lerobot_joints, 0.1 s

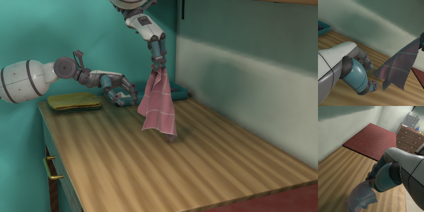R joints 104 10 -106 92 72 -109 168, 681 45 282, 24 0 -97, 12 -99 2, 0, tips 17 53 153, 30 61 154, 6 65 154. L joints 2 20 -3 119 34 -43 54, 599 159 135, 37 -77 -53, -91 -42 -1, 37, tips 22 -29 153, 30 -87 154, 6 -86 155. Torso joints 553. Base. Camera 288 -1158 543, 30 91 -30, 95 -31 1
{"right_j1.pos": 104.4, "right_j2.pos": 9.7, "right_j3.pos": -106.2, "right_j4.pos": 92.1, "right_j5.pos": 71.9, "right_j6.pos": -108.8, "right_j7.pos": 168.5, "right_grip.pos": 0, "right_thumb_x.pos": 17.4, "right_thumb_y.pos": 52.8, "right_thumb_z.pos": 152.7, "right_index_x.pos": 30.5, "right_index_y.pos": 60.8, "right_index_z.pos": 154.4, "right_middle_x.pos": 5.5, "right_middle_y.pos": 64.9, "right_middle_z.pos": 154.5, "left_j1.pos": 1.9, "left_j2.pos": 19.9, "left_j3.pos": -3.2, "left_j4.pos": 118.7, "left_j5.pos": 33.9, "left_j6.pos": -43.0, "left_j7.pos": 54.3, "left_grip.pos": 31, "left_thumb_x.pos": 21.6, "left_thumb_y.pos": -29.2, "left_thumb_z.pos": 153.3, "left_index_x.pos": 29.7, "left_index_y.pos": -86.7, "left_index_z.pos": 154.2, "left_middle_x.pos": 6.1, "left_middle_y.pos": -86.2, "left_middle_z.pos": 154.6, "t1.pos": 552.6, "forward.pos": 0.0, "left.pos": 0.0, "turn_left.pos": 0.0}

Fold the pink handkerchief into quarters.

{"right_j1.pos": 103.4, "right_j2.pos": 9.0, "right_j3.pos": -106.9, "right_j4.pos": 90.4, "right_j5.pos": 69.5, "right_j6.pos": -107.2, "right_j7.pos": 169.0, "right_grip.pos": 0, "right_thumb_x.pos": 26.1, "right_thumb_y.pos": 89.2, "right_thumb_z.pos": 135.1, "right_index_x.pos": 28.0, "right_index_y.pos": 36.2, "right_index_z.pos": 142.1, "right_middle_x.pos": 6.8, "right_middle_y.pos": 52.6, "right_middle_z.pos": 148.3, "left_j1.pos": 1.9, "left_j2.pos": 19.9, "left_j3.pos": -3.2, "left_j4.pos": 118.7, "left_j5.pos": 33.9, "left_j6.pos": -43.0, "left_j7.pos": 54.3, "left_grip.pos": 31, "left_thumb_x.pos": 21.6, "left_thumb_y.pos": -28.8, "left_thumb_z.pos": 153.2, "left_index_x.pos": 29.7, "left_index_y.pos": -87.3, "left_index_z.pos": 154.1, "left_middle_x.pos": 6.1, "left_middle_y.pos": -86.1, "left_middle_z.pos": 154.7, "t1.pos": 552.6, "forward.pos": 0.1, "left.pos": 0.2, "turn_left.pos": 0.0}
